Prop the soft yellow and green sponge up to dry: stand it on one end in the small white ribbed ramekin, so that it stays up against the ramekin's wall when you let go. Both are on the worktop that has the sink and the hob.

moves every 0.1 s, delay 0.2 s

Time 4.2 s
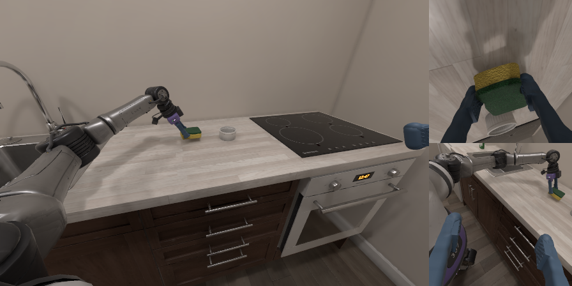C528 R549519280419543539547509588100e626566240 L464578424536587534464480591052e407551337

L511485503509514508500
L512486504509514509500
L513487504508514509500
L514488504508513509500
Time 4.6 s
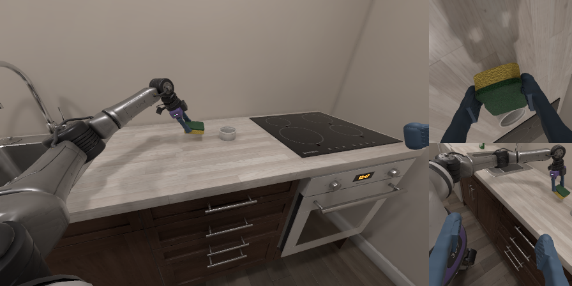C528 R549519280419543539547509588100e626566240 L469571426533586538488464593053e411548339

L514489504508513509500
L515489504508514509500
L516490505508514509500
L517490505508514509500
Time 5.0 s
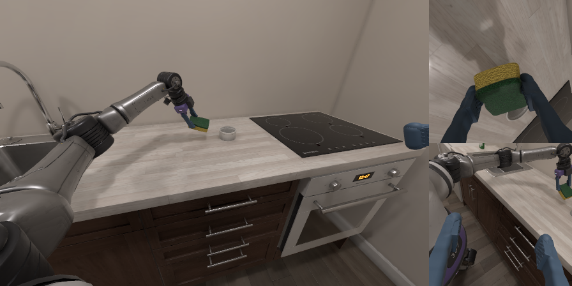C528 R549519280419543539547509588100e626566240 L475565427529586542513453587049e416545341

L517491505508513510500
L517491505508513510500
L518493505507514510500
L518494506507514510500
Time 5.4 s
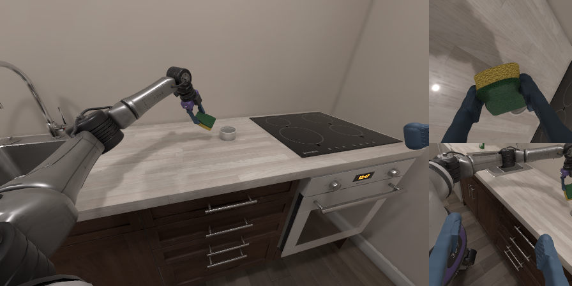C528 R549519280419543539547509588100e626566239 L482561430526585546538447576049e423542343

L518494506507513510500
L518494505507513511500
L519494505507513511500
L519496505506513511500
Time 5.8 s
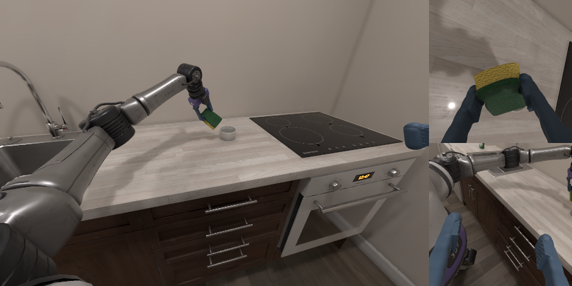C528 R549519280419543539547509588100e626566239 L489559432523584549558448562049e430540345

L518497505506513511500
L518496506506513511500
L518497505506513512500
L518498505506513512500
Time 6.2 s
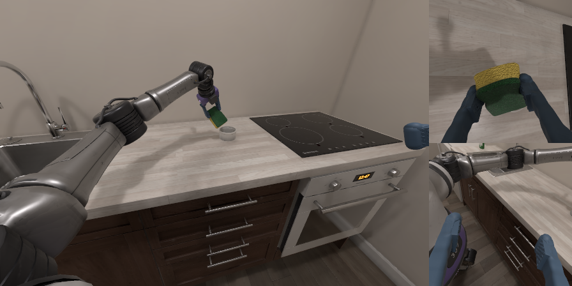C528 R549519280419543539547509588100e626566239 L498556435519582554580456540049e439537346

L517498505506513512500
L517499505506513512500
L516500505505513512500
L515500505505513512500
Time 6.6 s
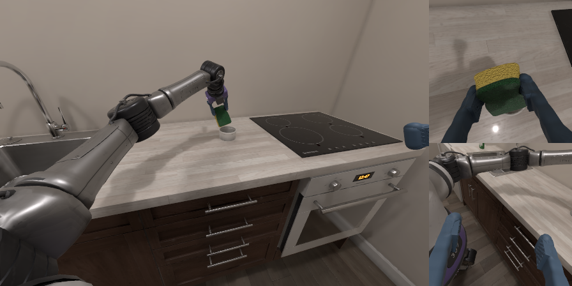C528 R549519280419543539547509588100e626566239 L506555437515581557593470519049e449534346

L515500504505512512500
L514501504505512512500
L511501503504510510500
L507500502502507507500
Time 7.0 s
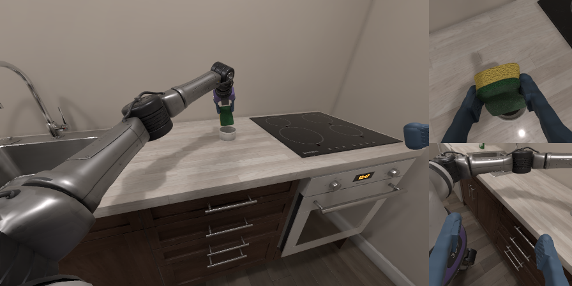C528 R549519280419543539547509588100e626566239 L513556439511579560599487498049e458532345

L503500501501503503500
L502500500501501501500
hold
hold
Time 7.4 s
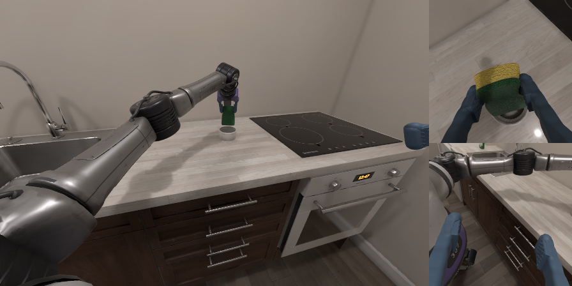C528 R549519280419543539547509588100e626566240 L516556440510578562599496489049e464532343

L499510500497498499500
L499520499495497499500
L500525499496498500500
L501525499498499500500
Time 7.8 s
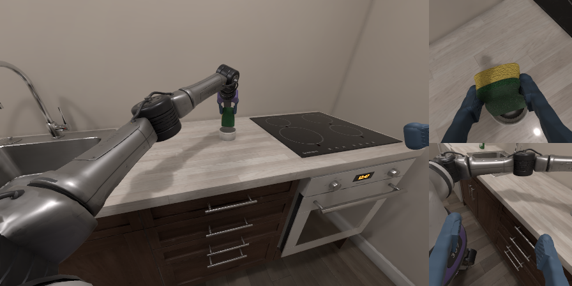C528 R549519280419543539547509588100e626566240 L516557440509579561599496490049e464532343

L500520499
L500514500499500499500
L499509500
L500505500
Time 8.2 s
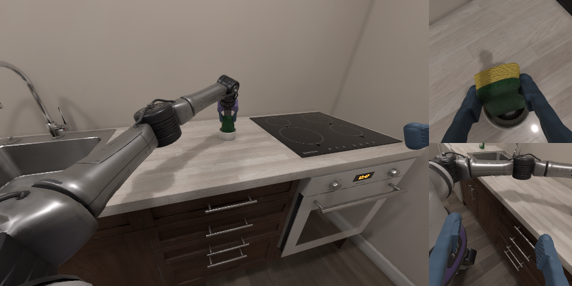C528 R549519280419543539547509588100e626566239 L516568439508581558600495492049e464537344

hold
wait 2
L501500500500500500538
hold
L500500500
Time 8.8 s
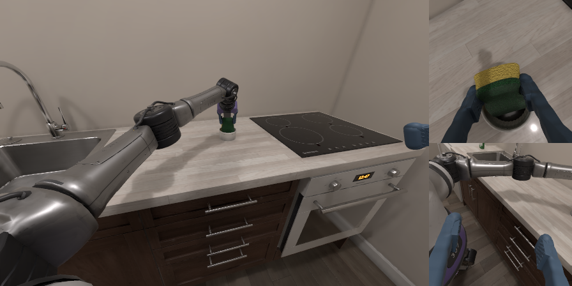C528 R549519280419543539547509588100e626566239 L516570439509581557600495492049e464538344

hold
hold
hold
L500495497500500500513
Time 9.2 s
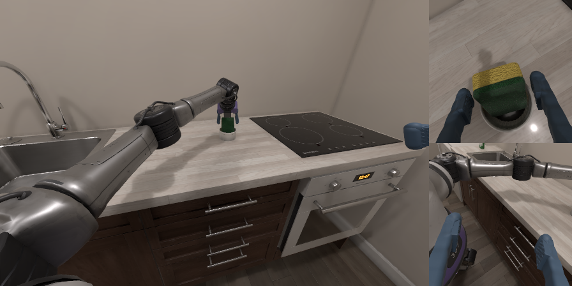C528 R549519280419543539547509588100e626566239 L516570439509581557600495492087e464538344

L500485491
L499473485
L499463481
L500458480
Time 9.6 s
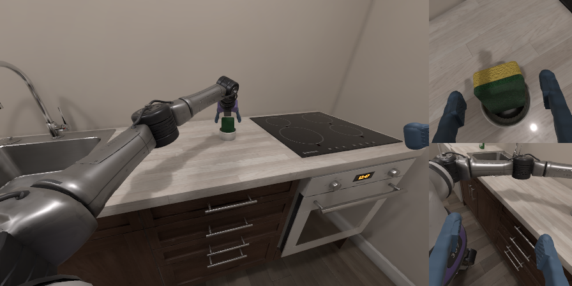C528 R549519280419543539547509588100e626566239 L516569438509581557600495492100e461537345

L500456481
L500461484
L499470488
L500481493
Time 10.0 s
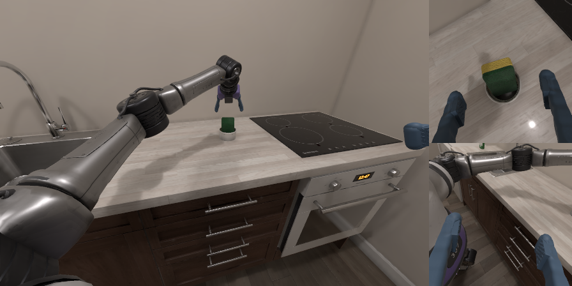C528 R549519280419543539547509588100e626566239 L516550429509581558600495492100e456529344

L500492498
hold
hold
hold
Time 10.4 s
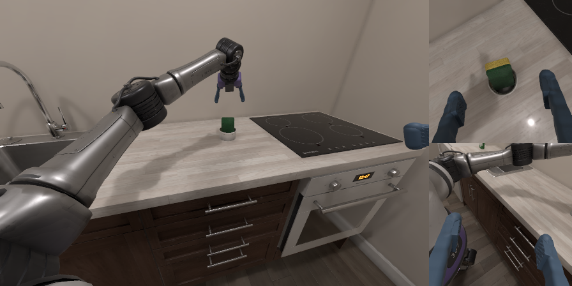C528 R549519280419543539547509588100e626566240 L516540426509581558600495492100e456524343

hold
hold
hold
hold
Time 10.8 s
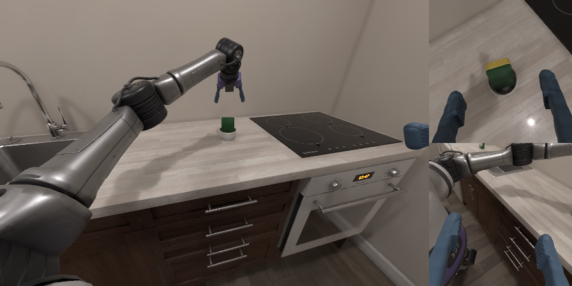C528 R549519280419543539547509588100e626566239 L516540426509581557600495492100e456524343

hold
hold
hold
hold
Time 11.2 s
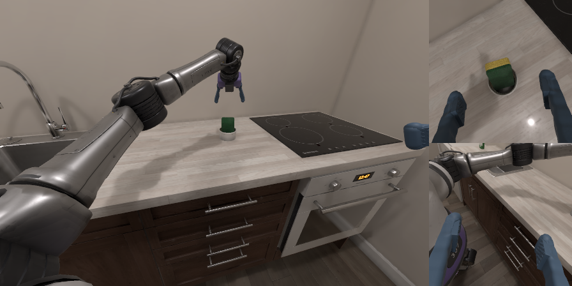C528 R549519280419543539547509588100e626566239 L516540426509581557600495492100e456524343

done
